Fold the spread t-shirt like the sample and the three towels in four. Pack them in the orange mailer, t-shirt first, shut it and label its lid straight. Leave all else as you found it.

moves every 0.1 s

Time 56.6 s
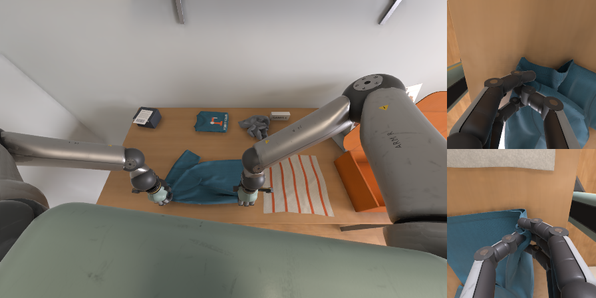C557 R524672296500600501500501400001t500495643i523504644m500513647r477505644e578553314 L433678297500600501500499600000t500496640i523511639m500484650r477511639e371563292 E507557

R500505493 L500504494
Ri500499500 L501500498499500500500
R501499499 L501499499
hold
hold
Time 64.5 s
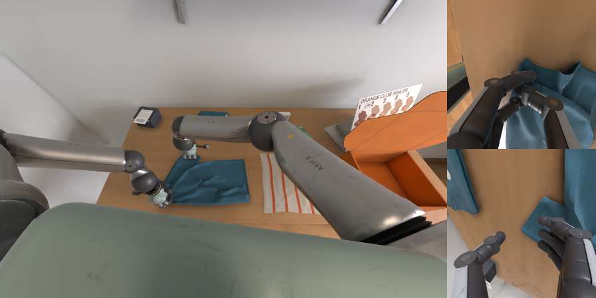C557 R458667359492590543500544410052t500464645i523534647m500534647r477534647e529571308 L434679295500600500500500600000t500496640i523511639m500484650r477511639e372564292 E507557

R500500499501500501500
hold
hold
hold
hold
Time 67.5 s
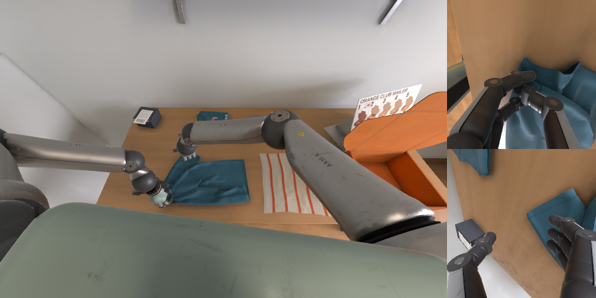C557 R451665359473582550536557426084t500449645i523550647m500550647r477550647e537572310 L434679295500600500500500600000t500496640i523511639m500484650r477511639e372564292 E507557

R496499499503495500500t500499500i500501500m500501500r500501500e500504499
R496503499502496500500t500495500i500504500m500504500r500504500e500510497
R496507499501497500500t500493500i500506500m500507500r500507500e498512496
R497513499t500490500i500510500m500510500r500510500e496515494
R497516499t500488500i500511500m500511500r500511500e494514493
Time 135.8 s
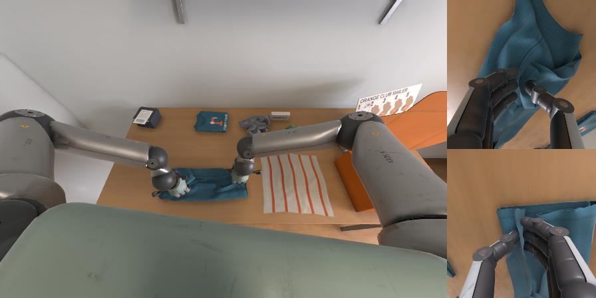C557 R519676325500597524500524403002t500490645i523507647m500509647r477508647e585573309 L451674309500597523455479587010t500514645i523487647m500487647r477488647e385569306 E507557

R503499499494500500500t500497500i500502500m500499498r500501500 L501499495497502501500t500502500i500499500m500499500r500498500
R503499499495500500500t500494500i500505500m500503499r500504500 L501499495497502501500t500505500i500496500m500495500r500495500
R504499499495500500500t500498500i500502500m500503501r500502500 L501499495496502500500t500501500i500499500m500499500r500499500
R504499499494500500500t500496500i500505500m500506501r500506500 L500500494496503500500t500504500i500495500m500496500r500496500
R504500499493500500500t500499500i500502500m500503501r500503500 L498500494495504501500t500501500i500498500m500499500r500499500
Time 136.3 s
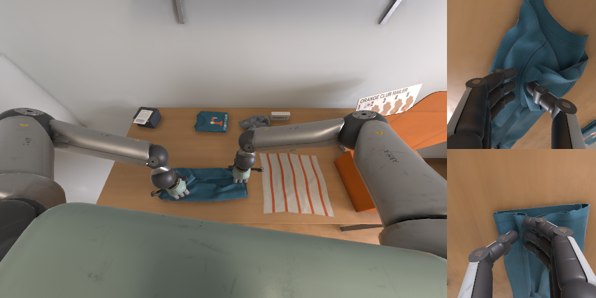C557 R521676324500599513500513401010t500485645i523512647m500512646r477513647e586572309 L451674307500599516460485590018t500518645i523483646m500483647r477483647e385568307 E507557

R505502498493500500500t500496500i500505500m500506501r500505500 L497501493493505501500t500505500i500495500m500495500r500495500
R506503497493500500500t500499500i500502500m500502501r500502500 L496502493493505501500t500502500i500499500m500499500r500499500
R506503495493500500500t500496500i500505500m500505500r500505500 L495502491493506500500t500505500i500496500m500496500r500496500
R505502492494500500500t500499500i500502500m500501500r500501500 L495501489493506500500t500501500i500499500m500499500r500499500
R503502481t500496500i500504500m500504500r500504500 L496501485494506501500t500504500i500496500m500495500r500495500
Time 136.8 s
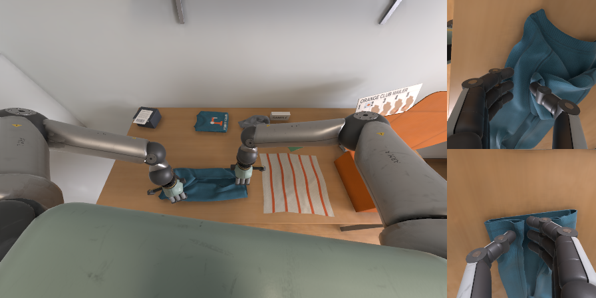C557 R523678321500600501500501400017t500482645i523517647m500517647r477517647e587572309 L449675302500600503470497595025t500522645i523479647m500480647r477480647e383567305 E507557

R502502473499500500500t500493500i500507500m500507500r500506500 L497500483496507501500t500501500i500499500m500499500r500499500
R504500479500502500500t500490500i500510500m500510500r500510500 L496497487498509500500t500504500i500496500m500496500r500496500
R506496490500504500500t500488500i500511500m500511500r500511500 L494495495499511500500t500501500i500499500m500499500r500499500
R508490497500505500500e507491500 L491491500500513500500t500504500i500496500m500496500r500496500
R510484499500505500500m500505500r500505500 L488486502500514500500t500501500i500499500m500499500r500499500
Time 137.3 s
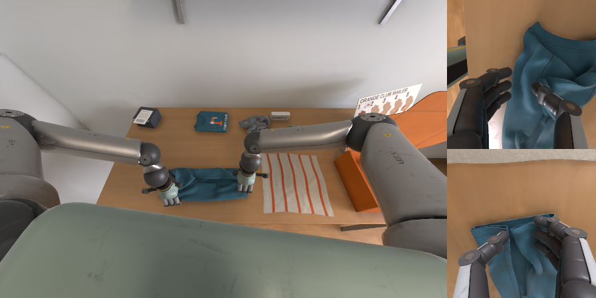C557 R525676314500600500495500400040t500471645i523528647m500528647r477528647e590572307 L445673298500600500487500599031t500525645i523476647m500476647r477476647e380565303 E507557

R512478500500506500500 L484481502500513500500t500504500i500496500m500496500r500496500
R513473500500506500500 L481477503500513500500t500506500i500495500m500495500r500495500
R513471500500505500500e511472501 L479474503500513500500i500495500
R512472500500504500500e508468502 L481475504500511500500t500501500i500499500m500500499r500500499
R511476501499504500500e508478499 L484480504500508501500t500502500i500498500m500498500r500498500
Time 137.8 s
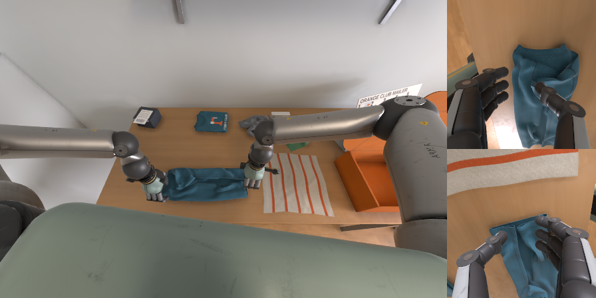C557 R532661315500600501485501401045t500468645i523530647m500530647r477530647e597560307 L434660301501600500513500599041t500530645i523471647m500472646r477472646e369556290 E507557

R508482501499503500500e507487498 L488485503500506501500
R505490501e503494499 L494491501
Re502500499
R501499499
hold
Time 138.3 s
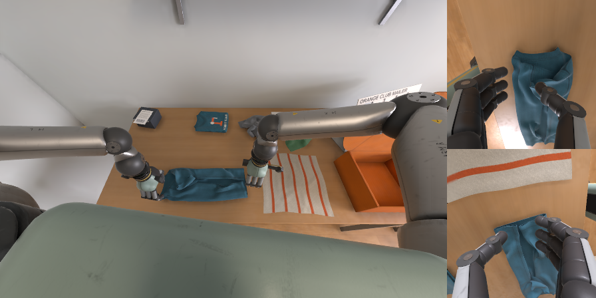C557 R534658316500600500483500401045t500468645i523530647m500530647r477530647e600557306 L431658301500600500517500599044t500532645i523470647m500470647r477470647e367554286 E507557

hold
hold
R504498499 L500499500500497500500
R507497500500499500500 L500500501500493500500
R510496502 L499500502500489500500
R512495502500499500500 L499500503500486500500
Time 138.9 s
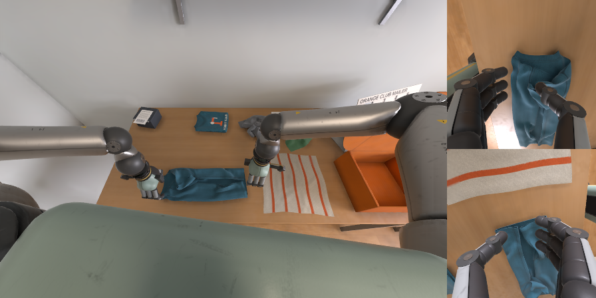C557 R536657316500600500484500401045t500468645i523530647m500530647r477530647e602556305 L431658302500600500507500600044t500532645i523470647m500470647r477470647e367554286 E507557

R514494503500498500500 L498501504500484500500
R515494503500498500500 L498501504500482500500
R516494504500498500500 L498501503500482500500
R516494504 L498502503501482500500i500501500m500501500r500501500e501497502
R516495503500498500500 L498502504501482500500
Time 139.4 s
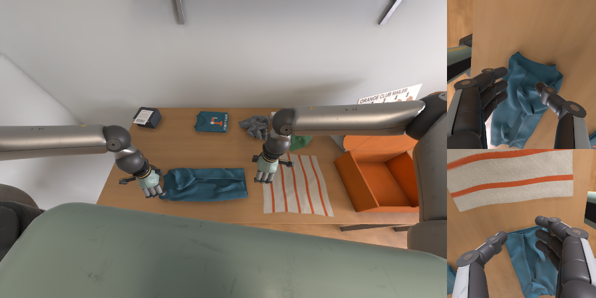C557 R543654318500600500487500401045t500468645i523530647m500530647r477530647e608553301 L430659304500600500478501597044t500532645i523470647m500470647r477470647e366554286 E507557

R515495503 L498502504500482501500
R515495504501498500500 L499502503500481500500
R515496504501498500500 L499503503500482500500t500499500
R514497504500498500500 L499503503500482500500
R514497504 L499503503500482500500
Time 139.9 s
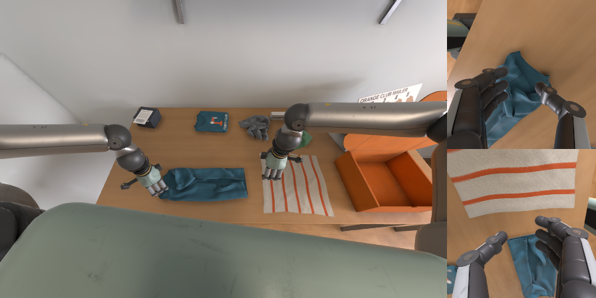C557 R552651321500600500491500400045t500468645i523530647m500530647r477530647e614551297 L428660307500600500443500582043t500531645i523471647m500471647r477471647e366554286 E507557

R514498504500498500500 L499503503500482500500
R514498504 L499503502500482500500
R514498504500498500500 L499504502500482500500
R514498504500498500500e506495495 L499504502500482500500
R513498504500498500500 L499504503501482500500
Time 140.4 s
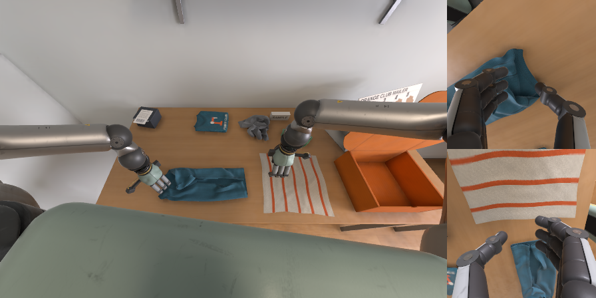C557 R559650324500600500494500400045t500468645i523530647m500530647r477530647e618549294 L427663309500600499418501557043t500531645i523471647m500471647r477471647e367555286 E507557

R513498505 L499505503501481500500
R514498505500499500500 L499506502500481500500
R513498504500498500500 L500506502500482500500
R513499504500498500500 L500506502500482500500
R513499505500498500500 L500506502500482500500
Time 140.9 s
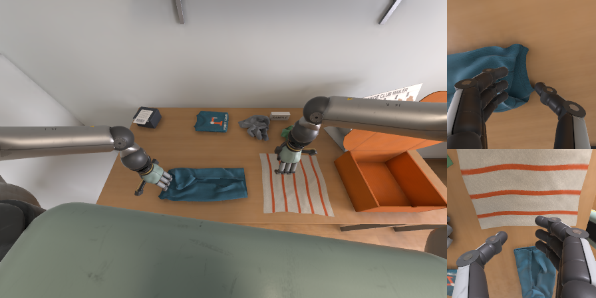C557 R566650327500600500498500400045t500468645i523530647m500530647r477530647e621548290 L427667311500600500403500525043t500531645i523471647m500471647r477471647e367557287 E507557

R512499505501498500500 L500506502500484500500
R510499503 L500506501500486500500e503499506
R508499502500499500500 L499504500500488500500e503498505
R505499502 L500502500501492500500e502501502
L500501499500496500500
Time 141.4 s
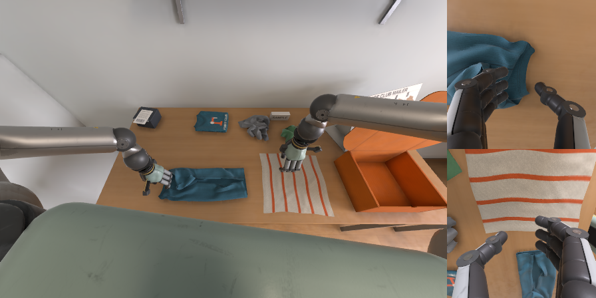C557 R571650329500600500500500400045t500468645i523530647m500530647r477530647e623548288 L427670312500600500400500501043t500531645i523471647m500471647r477471647e368558289 E507557

R501500499 L500500499
hold
hold
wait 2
R499499499
hold
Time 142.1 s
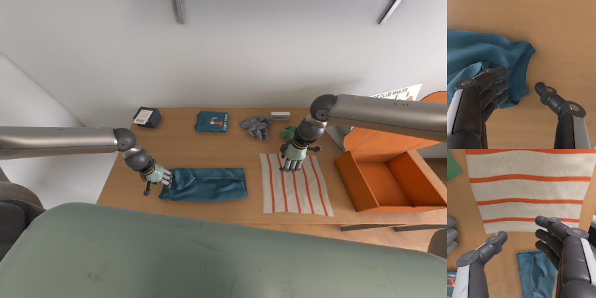C557 R571650329500600500500500400045t500468645i523530647m500530647r477530647e623548289 L427670312500600500400500500043t500531645i523471647m500471647r477471647e368558289 E507557

hold
hold
L503503500
L505507501501500498500t500501500i500499500m500499500r500499500
L506511502501500497500
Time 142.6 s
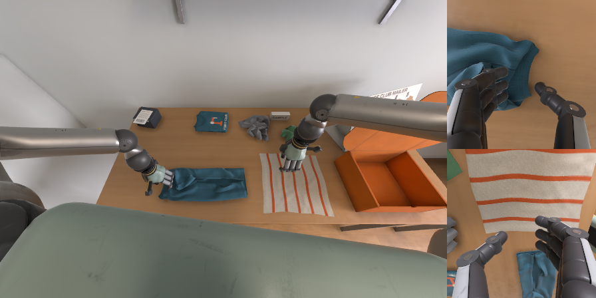C557 R571650329500600500500500400045t500468645i523530647m500530647r477530647e623548289 L428672313502600500400502500043t500531645i523470647m500470647r477470647e369559289 E507557

L505513502500500496500
L504514501
L501515500500500498500
L500512499
L500508499
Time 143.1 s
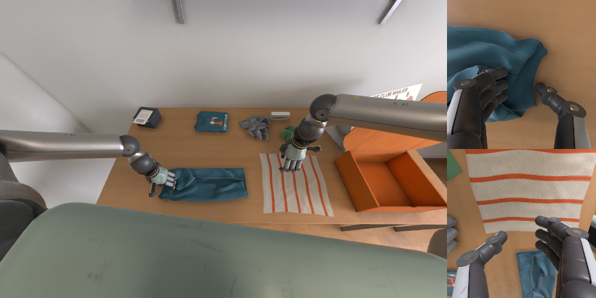C557 R571650329500600500500500400045t500468645i523530647m500530647r477530647e623548289 L429680313506600500400506500044t500532645i523470647m500470647r477470647e370562290 E507557

L501504499
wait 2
Lt500498500i500502500m500502500r500502500
Lt500494500i500505500m500505500r500505500
L500500499i500505500m500505500
Lt500499500i500501500m500501500r500501500
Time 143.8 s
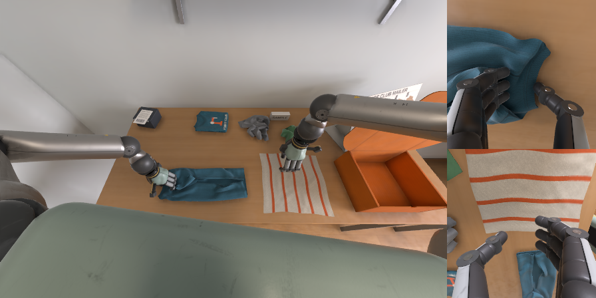C557 R571650329500600500500500400045t500468645i523530647m500530647r477530647e623548289 L429681313506600500400506500036t500527645i523474647m500474647r477474647e370562291 E507557

Lt500496498i500503499m500503499r500503499
Lt500494498i500504499m500504499r500504499
hold
hold
Lt500497500m500502500
Li500502500m500502500r500502500
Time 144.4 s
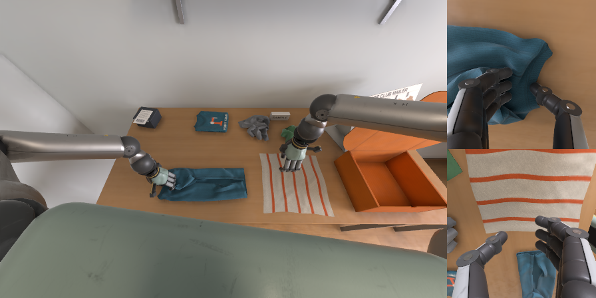C557 R571650329500600500500500400045t500468645i523530647m500530647r477530647e623548289 L429681313506600500400506500027t500521643i523477646m500477646r477477646e370562291 E507557

Lt500498500
Lt500498500i500502500m500502500r500502500
Li500502500m500502500r500502500
Lt500498500i500502500m500502500
Li500502500m500502500r500502500
Lt500498500i500502500m500502500
L499500499i500502500m500502500r500502500
Li500502500m500502500
Lt500504502i500500501m500500501r500499501
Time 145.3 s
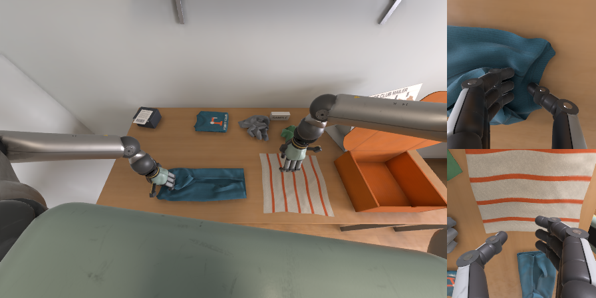C557 R571650330500600500500500400045t500468645i523530647m500530647r477530647e623548289 L429681313506600500400506500020t500518643i523480646m500481646r477481646e370562290 E507557

Li500500501
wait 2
Lt500501500
L500499499t500502500i500499500m500499500r500498500
L500496499
L501493499t500503500i500497500m500497500r500497500
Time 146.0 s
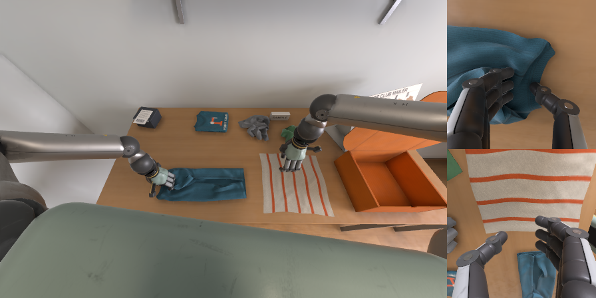C557 R571650329500600500500500400045t500468645i523530647m500530647r477530647e623548289 L429680313506600500400506500025t500522645i523479647m500480647r477479647e370562290 E507557

L501492498500500499500
L501493498t500503500i500497500m500497500r500498500
L502496498501500499500t500503500i500497500m500497500r500497500
L503498498501500499500
L504498497500500498500t500504500i500496500m500496500r500496500
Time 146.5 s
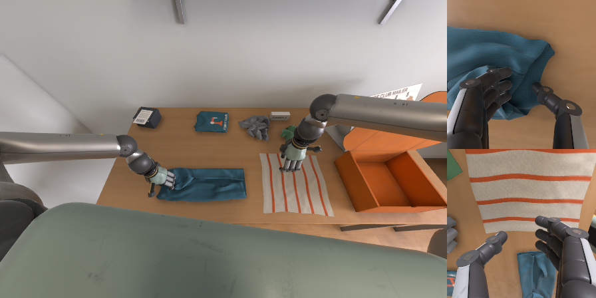C557 R571650329500600500500500400045t500468645i523530647m500530647r477530647e623548289 L430678313508600500400508500032t500525645i523476647m500476647r477476647e368561288 E507557

L505498497t500502500i500498500m500498500r500498500
L504499498500500499500t500505500i500495500m500495500r500495500
L503501499500500499500t500502500i500498500m500498500r500498500
L502504499t500504500i500496500m500496500r500496500
L501507499
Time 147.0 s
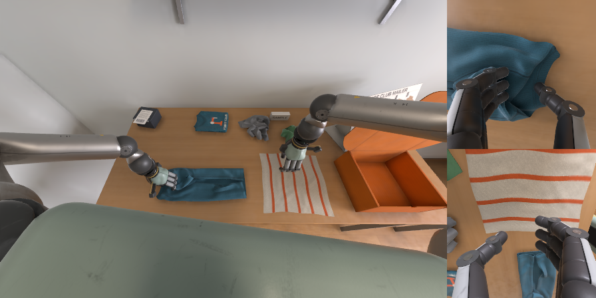C557 R571650330500600500500500400045t500468645i523530647m500530647r477530647e623548289 L432678312510599500401510500040t500530645i523472647m500472647r477472647e369562288 E507557

L500509499
L500507499t500500499i500501500m500501500r500501500
L500503499500500499500t500499500
Lr500501500
Lt500495499i500503499m500503499r500502499
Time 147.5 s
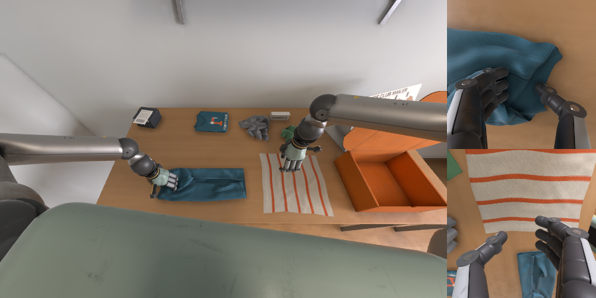C557 R571650330500600500500500400045t500468645i523530647m500530647r477530647e623548289 L431681313510599500401510499043t500531645i523471647m500471647r477471647e369563289 E507557

L500502499500500498500t500491498i500505499m500505499r500504499
Lt500488498i500506499m500506499r500506499
Li500505499m500505499
L500500498500500498500t500492499i500505499m500505499r500505499
L500500498t500494499i500505499m500505499r500505499
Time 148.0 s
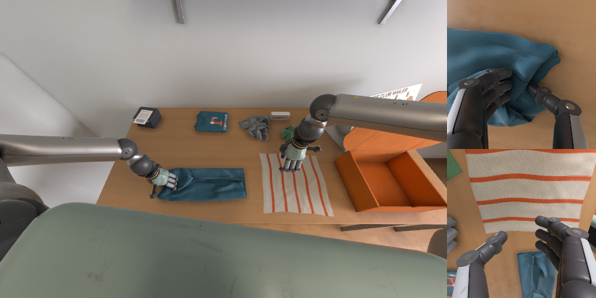C557 R571650330500600500500500400045t500468645i523530647m500530647r477530647e623548289 L432681312512599500401512500027t500520643i523476646m500476646r477476646e368563288 E507557

Lt500495499i500505499m500505499r500505499
L500500499500500499500i500504500m500505500r500505500
L500499499500500498500t500496500i500504500r500504500
Lm500503500
Lt500499501
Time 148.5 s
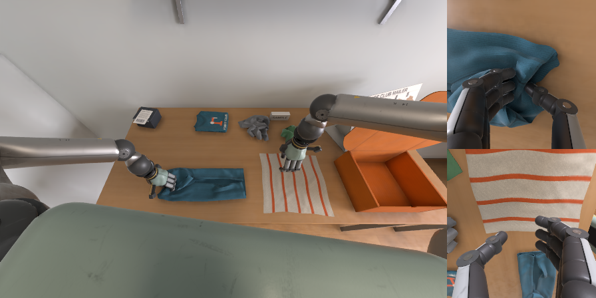C557 R571650330500600500500500400045t500468645i523530647m500530647r477530647e623548289 L431681312515599500401515499014t500514642i523482645m500482645r477482645e368562286 E507557

Lt500501501m500501500
Lt500503502i500500501r500501501
Lm500500501r500500501
Lt500503501
L500500500500500501500t500504501i500499500m500499500r500499500
L500500500500500502500t500504502i500500501m500500501r500500501
L501500499501500502500t500505502
L501500499501500502500t500502501i500502500m500502500r500502500
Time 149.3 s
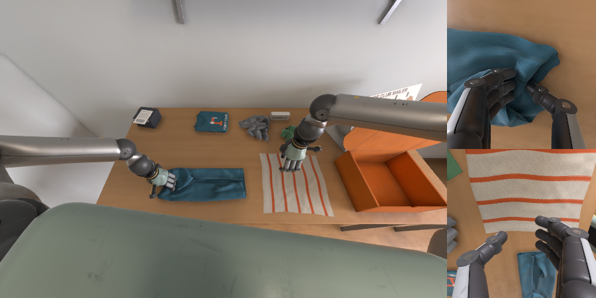C557 R571650330500600500500500400045t500468645i523530647m500530647r477530647e623548289 L432681312513599500401513500017t500517644i523482647m500482647r477482647e368563287 E507557

L500500499500500502500t500498500
Lt500495499i500503499m500503499r500503499
L500500499500500502500t500492498i500504499m500504499r500504499
hold
L501500499500500502500t500494498i500504499m500504499r500504499
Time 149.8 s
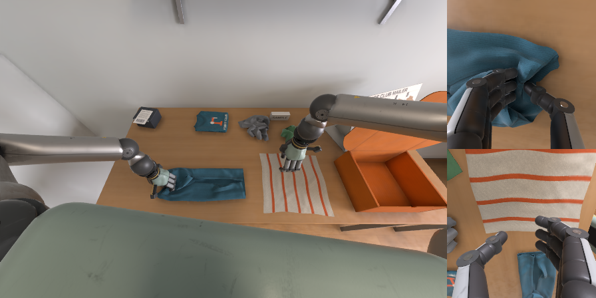C557 R571650330500600500500500400045t500468645i523530647m500530647r477530647e623548289 L432681312510599500401510500010t500513643i523485646m500485646r477485646e369563289 E507557

L500500499500500502500
L500499499500500502500t500497499i500503499m500503499r500503499
hold
L501499499500500502500r500502500
Lt500498500i500502500m500502500r500502500
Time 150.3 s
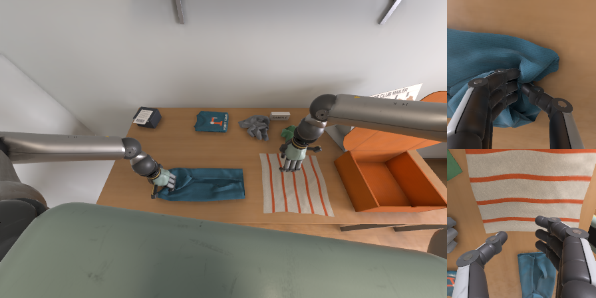C557 R571650330500600500500500400045t500468645i523530647m500530647r477530647e623548289 L432681312507600500400507499003t500508642i523489645m500488645r477488645e370563291 E507557

L501500500500500502500
L500499499m500502500
L500498499500500502500t500498500i500502500m500503500r500502500
L500498499500500502500t500497499m500503499
L502497499500500502500r500502500
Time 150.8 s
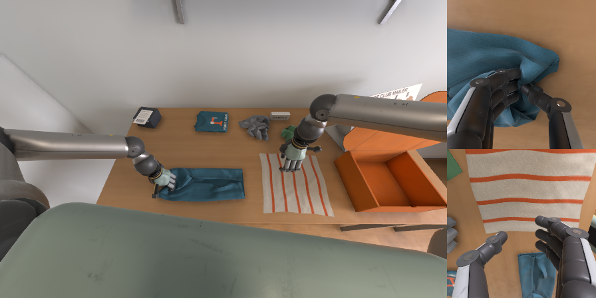C557 R571650330500600500500500400045t500468645i523530647m500530647r477530647e623548289 L432680312504600500400504500002t500508643i523490645m500488646r477490646e372564293 E507557

L501497499500500502500t500497499i500502500m500504499r500502500e505499507
Le504498506
hold
Lt500497499r500502500
Lt500496499i500501500m500504499
L501498499
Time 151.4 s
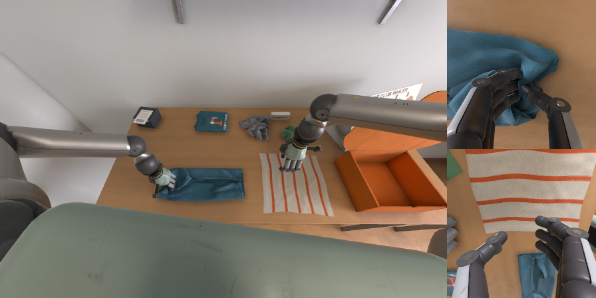C557 R571650329500600500500500400045t500468645i523530647m500530647r477530647e623548289 L432679312502600500400502500001t500507643i523492645m500489646r477491646e373563294 E507557

L502495499i500502500m500505499r500502499
L502492499
L502490499500500501500t500496498
L503488499t500495498
L504486499
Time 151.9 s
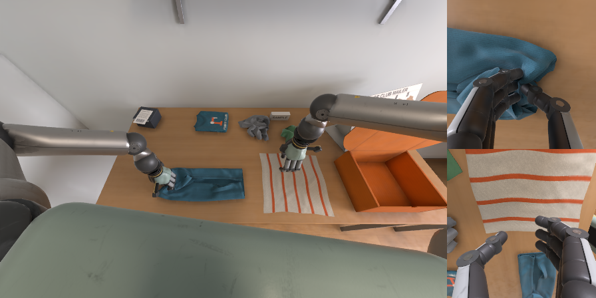C557 R571650329500600500500500400045t500468645i523530647m500530647r477530647e623548289 L433675312501600500400501500001t500507643i523493646m500489647r477493645e373561295 E507557

L504485499500500501500
L504486499i500501499m500506498r500502500
L503489499
L502492499
L502494499
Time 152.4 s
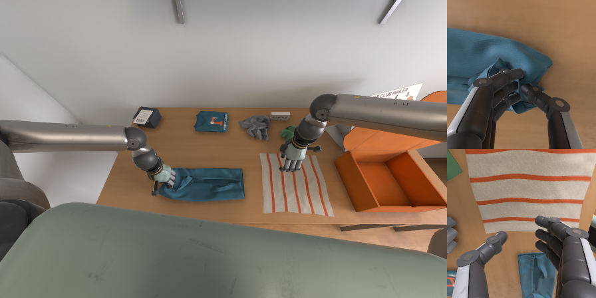C557 R571650329500600500500500400045t500468645i523530647m500530647r477530647e623548289 L434669312500600500400500500001t500507643i523494645m500489647r477493646e372559295 E507557

L501497499
hold
hold
hold
L504502499
L508504499
